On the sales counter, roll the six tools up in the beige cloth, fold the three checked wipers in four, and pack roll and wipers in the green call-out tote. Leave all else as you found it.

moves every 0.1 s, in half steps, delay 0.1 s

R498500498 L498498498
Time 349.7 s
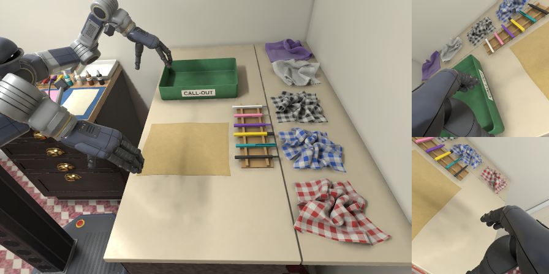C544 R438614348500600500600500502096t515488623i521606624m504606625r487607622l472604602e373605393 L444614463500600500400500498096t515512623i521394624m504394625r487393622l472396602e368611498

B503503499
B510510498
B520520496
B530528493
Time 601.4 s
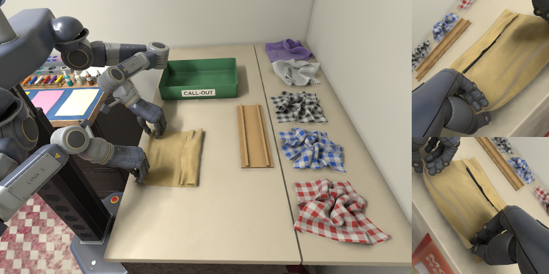C544 R437654371500600500592500538000t515541625i522552626m505549625r487547622l472549609e384606287 L443657417501600499405502530007t515467625i521445626m504445625r487445622l472444609e441621499

L500502500t500492499i500506499m500505500r500506500l500505500
Lt500493499i500506498m500506499l500504500
L498504502t500493499i500503499m500503499
L498504502t502480493i499511496m500505497
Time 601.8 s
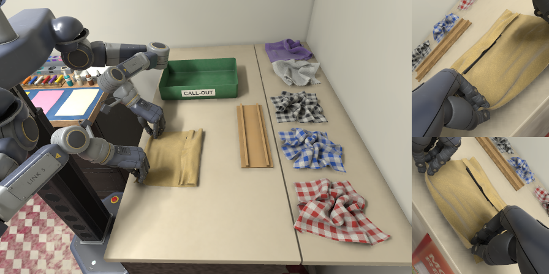C544 R437654371500600500592500538000t515541625i522552626m505549625r487547622l472549609e384606287 L443657417502600499405502530000t515463626i521449626m504450626r487452622l472450609e441621499

Lt504466484i498518492m500509495
Lt506458476i497524488m501512493
hold
Lt506459477i497524488
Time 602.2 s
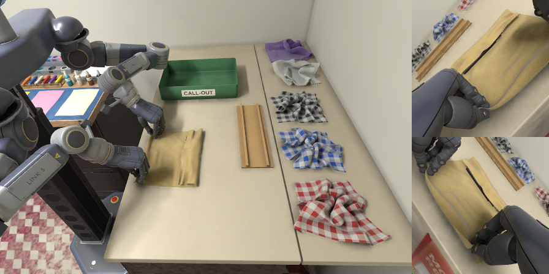C544 R437654371500600500592500538000t515541625i522552626m505549625r487547622l472549609e384606287 L443658417502600499405502530000t514461625i521450626m502451625r487453622l472451609e441621499

hold
R498498500 L498502502
R500496500500502500500 L498500502t506459477
R500494502500504500500 L498496502
R500492502500504500500 L498492502
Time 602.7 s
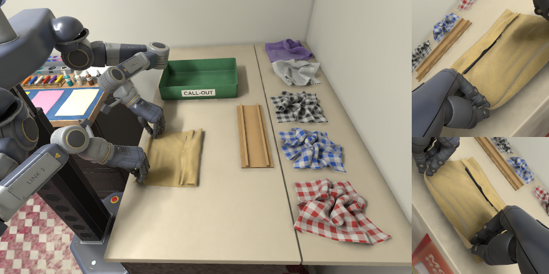C544 R437653371500600500593500537000t515541625i522552626m505549625r487547622l472549609e384606287 L443657417502600499405502530000t515460625i522450626m502452625r487453622l472451609e441621499

R502492500500504500500 L498488500
R502490500498506500500e516490501 L500486500
R502488500498508500500e520486501 L502484502
R504488502500508500500e518490501 L502482502502500502500
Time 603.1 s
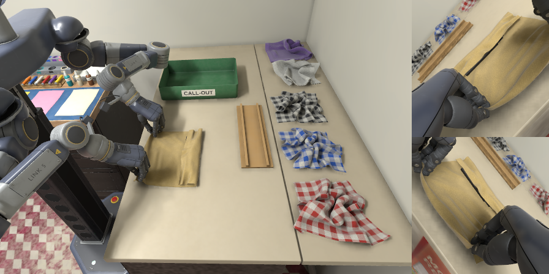C544 R438651371500600500594500534000t515541625i522552626m505549625r487547622l472549609e386604287 L443655417502600499405502530000t515460625i522450626m502452625r487453622l472451609e442620499

R504488502500506500500 L502480502
R502488500500506500500 L504480502
R500490500500506500500 L504482502
R500494500 L502486502500500502500
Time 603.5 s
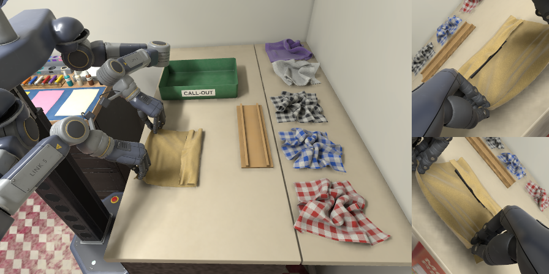C544 R439649371500600500596500528000t515541625i522552626m505549625r487547622l472549609e390602288 L445650417501600500405501530000t515460625i522450626m502452625r487453622l472451609e443618498

R500496502500502500500 L500490502
R500496502 L500492502
hold
hold
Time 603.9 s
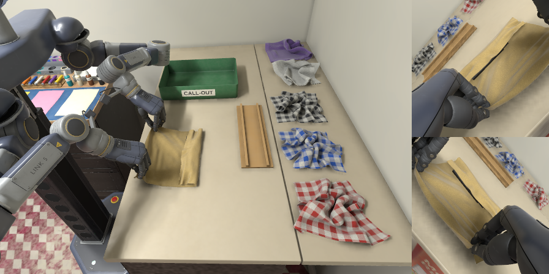C544 R439648371500600500596500527000t515541625i522552626m505549625r487547622l472549609e391602288 L445649418500600500405500530000t515460625i522450626m502452625r487453622l472451609e443618498

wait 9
R500496500500502498500 L500498502
R502492500 L502494502
R506486500500502500500 L504490502
R508480498500502500500 L506486502e500486500
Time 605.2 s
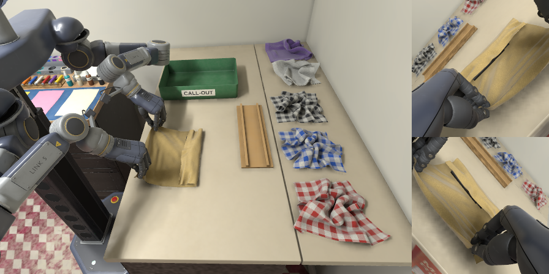C544 R440647371500600500597500526000t515541625i522552626m505549625r487547622l472549609e391601288 L446648418500600500405500530000t515460625i522450626m502452625r487453622l472451609e443617498

R510476498498504500500 L510482502
R512474498498504500500 L512478502
R514474499500504500500 L514478503
R516474497500504500500 L514478503
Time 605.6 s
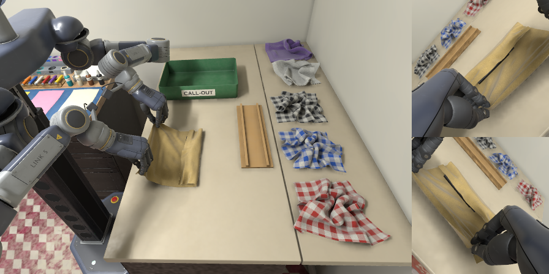C544 R443642370500600500597500524000t515541625i522552626m505549625r487547622l472549609e393598289 L448644418500600500405500530000t515460625i522450626m502452625r487453622l472451609e443615498

R516476499500504498500 L516480503502500498500
R518478499 L518482503
R520480499 L518484501
R524480499 L520484501
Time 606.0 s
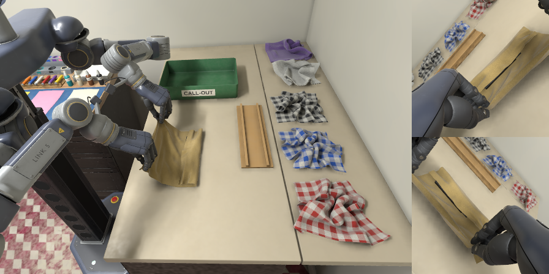C544 R448636370501600500598499521000t515541625i522552626m505549625r487547622l472549609e396595290 L453639418500600501405500530000t515460625i522450626m502452625r487453622l472451609e444612498

R524482499 L520486501
R524482499e512484506 L522486501
R524484499500500500500 L522486501e500488504
R524484499 L522488501e500488506
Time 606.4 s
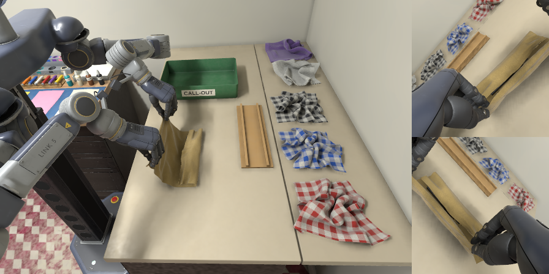C544 R454633369500600500598500521000t515541625i522552626m505549625r487547622l472549609e399592291 L458636418500600501405500530000t515460625i522450626m502452625r487453622l472451609e444611499

R526488499500500502500 L522490501500500502500
R528490499 L522492501
R528492499 L524492501500500502500
R528494499498500502500 L524494501
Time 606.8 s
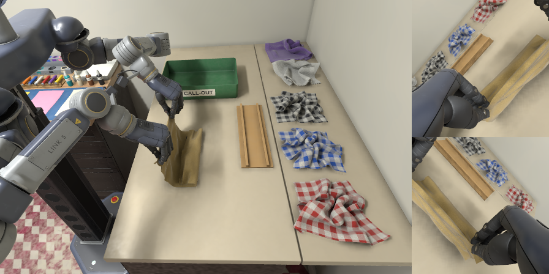C544 R460631369499600500598501521000t515541625i522552626m505549625r487547622l472549609e402592292 L463635418499600501405499530000t515460625i522450626m502452625r487453622l472451609e444610499

R528494499 L524496501500500502500
R528496499500500502500 L524498501502500502500
R526498499500500502500 L522498499
R524500497 L522500499500500502500
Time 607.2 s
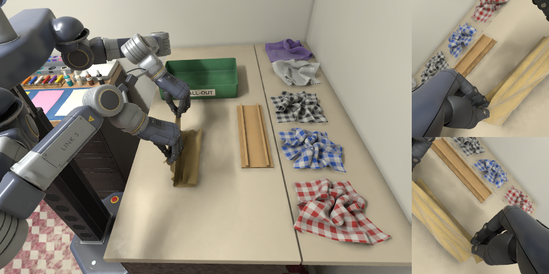C544 R466630369497600499598503522000t515541625i522552626m505549625r487547622l472549609e406591294 L469634417497600502405497530000t515460625i522450626m502452625r487453622l472451609e445609499

R524500499500500502500 L522500501
R524502499e516494511 L520502501
R524504499498500502500 L520504501502500502500
R524502499 L520504501e502494498
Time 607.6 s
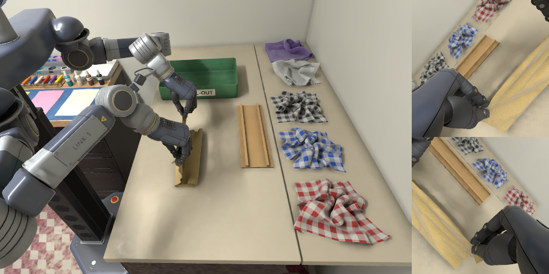C544 R472631368495600499598505521000t515541625i522552626m505549625r487547622l472549609e409591295 L474635417495600502405495530000t515460625i522450626m502452625r487453622l472451609e445609498

R524502499500500502500 L522502501
R524504499 L520504501500500502500
R522506499 L518508501
R522508501498500502500 L518508501502500502500
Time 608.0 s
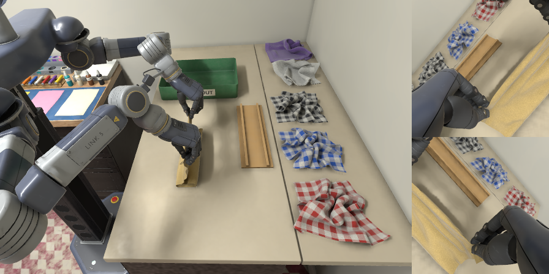C544 R478632368494600499597506522000t515541625i522552626m505549625r487547622l472549609e413591297 L479636417493600502405493530000t515460625i522450626m502452625r487453622l472451609e445609497

R520510501 L518510501502500502500
R520514499500500504500 L518512501502500502500
R520514499500500504500 L516512501500500504500
R520514499 L516512501500500504500
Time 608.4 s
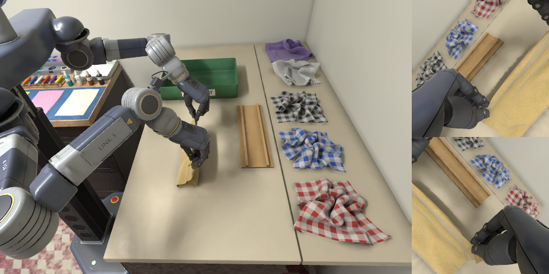C544 R483635368491600498597509522000t515541625i522552626m505549625r487547622l472549609e416593299 L483638417491600504405491530000t515460625i522450626m502452625r487453622l472451609e446610496

R516512499498500502500 L512510500502500502500
R512510498 L508508500502500502500
R508506500500500502500 L506506502
R506502500 L504504502
